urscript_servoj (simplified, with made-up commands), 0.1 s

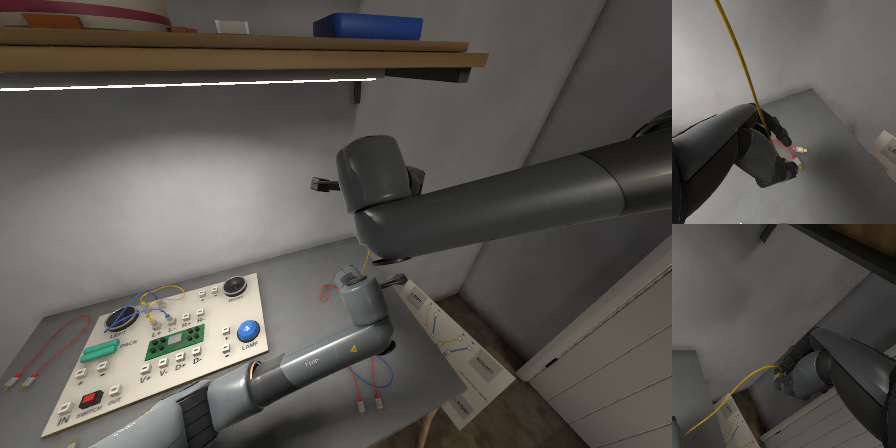R joints 123 66 -100 136 66 -101 119, 521 -121 1228, 30 -25 -92, 80 -47 38, 0, tips 17 39 124, 24 55 125, 6 45 121, -14 43 56. L joints 31 12 -58 103 -12 -94 100, 538 -63 948, 24 -26 -94, -87 -49 -9, 13, tips 17 -25 123, 25 -65 124, 6 -44 74, -13 -40 65. Torso joints 701. Base. Head 0 36. Camera 138 0 1471, 81 0 -59, 0 -100 0
right: servoj([2.1392, 1.1452, -1.7467, 2.3668, 1.1587, -1.7545, 2.0843])
right: rq_move(255)
right: set_thumb([0.017, 0.039, 0.124])
right: set_index([0.024, 0.055, 0.125])
right: set_middle([0.006, 0.045, 0.121])
right: set_ring([-0.014, 0.043, 0.056])
left: servoj([0.5450, 0.2013, -1.0122, 1.7995, -0.2018, -1.6401, 1.7484])
left: rq_move(220)
left: set_thumb([0.017, -0.025, 0.123])
left: set_index([0.025, -0.065, 0.124])
left: set_middle([0.006, -0.044, 0.074])
left: set_ring([-0.013, -0.040, 0.065])
set_torso([0.701])
set_base([0.000, 0.000, 0.0000])
set_head([0.0017, 0.6287])

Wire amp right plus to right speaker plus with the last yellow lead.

right: set_thumb([0.022, 0.063, 0.114])
right: set_index([0.022, 0.034, 0.114])
right: set_middle([0.006, 0.040, 0.117])
right: set_ring([-0.013, 0.043, 0.056])
left: servoj([0.5420, 0.2031, -1.0128, 1.8040, -0.2035, -1.6409, 1.7482])
left: rq_move(214)
left: set_thumb([0.017, -0.024, 0.124])
left: set_index([0.025, -0.068, 0.125])
left: set_middle([0.006, -0.044, 0.075])
left: set_ring([-0.013, -0.040, 0.067])
set_base([0.000, 0.000, 0.0001])
